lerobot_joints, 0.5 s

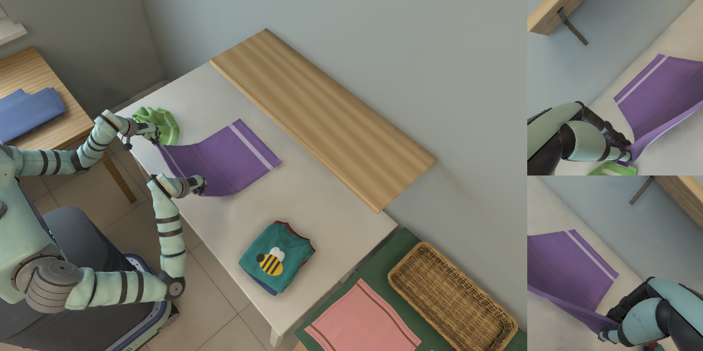R joints 48 32 -23 116 70 -126 91, 528 -141 179, 5 6 -100, 100 0 5, 0, tips 12 32 106, 17 45 106, 3 44 106. L joints 43 12 -11 116 59 -137 79, 526 125 182, 6 -6 -100, -100 0 -6, 0, tips 14 -34 106, 20 -43 106, 4 -42 106. Torso joints 230. Base. Camera 315 -739 1276, 33 39 -86, 77 -64 0
{"right_j1.pos": 47.8, "right_j2.pos": 31.6, "right_j3.pos": -22.9, "right_j4.pos": 116.1, "right_j5.pos": 70.0, "right_j6.pos": -126.1, "right_j7.pos": 91.0, "right_grip.pos": 0, "right_thumb_x.pos": 12.2, "right_thumb_y.pos": 31.9, "right_thumb_z.pos": 105.7, "right_index_x.pos": 16.9, "right_index_y.pos": 45.0, "right_index_z.pos": 106.3, "right_middle_x.pos": 3.3, "right_middle_y.pos": 43.5, "right_middle_z.pos": 106.0, "left_j1.pos": 43.4, "left_j2.pos": 11.7, "left_j3.pos": -10.9, "left_j4.pos": 116.1, "left_j5.pos": 58.8, "left_j6.pos": -136.6, "left_j7.pos": 79.3, "left_grip.pos": 0, "left_thumb_x.pos": 13.9, "left_thumb_y.pos": -34.5, "left_thumb_z.pos": 105.9, "left_index_x.pos": 20.4, "left_index_y.pos": -42.6, "left_index_z.pos": 105.7, "left_middle_x.pos": 4.5, "left_middle_y.pos": -41.8, "left_middle_z.pos": 105.6, "t1.pos": 230.3, "forward.pos": 0.0, "left.pos": 0.0, "turn_left.pos": 0.0}

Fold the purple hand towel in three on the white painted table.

{"right_j1.pos": 50.4, "right_j2.pos": 34.6, "right_j3.pos": -19.5, "right_j4.pos": 126.0, "right_j5.pos": 82.7, "right_j6.pos": -136.8, "right_j7.pos": 103.6, "right_grip.pos": 0, "right_thumb_x.pos": 14.7, "right_thumb_y.pos": 53.5, "right_thumb_z.pos": 97.0, "right_index_x.pos": 16.4, "right_index_y.pos": 30.1, "right_index_z.pos": 100.3, "right_middle_x.pos": 3.8, "right_middle_y.pos": 37.0, "right_middle_z.pos": 102.6, "left_j1.pos": 47.6, "left_j2.pos": 15.5, "left_j3.pos": -9.8, "left_j4.pos": 125.5, "left_j5.pos": 79.8, "left_j6.pos": -154.7, "left_j7.pos": 99.4, "left_grip.pos": 0, "left_thumb_x.pos": 14.9, "left_thumb_y.pos": -58.0, "left_thumb_z.pos": 96.4, "left_index_x.pos": 15.9, "left_index_y.pos": -28.6, "left_index_z.pos": 99.9, "left_middle_x.pos": 4.3, "left_middle_y.pos": -35.8, "left_middle_z.pos": 102.3, "t1.pos": 229.9, "forward.pos": -0.1, "left.pos": -0.1, "turn_left.pos": 0.0}
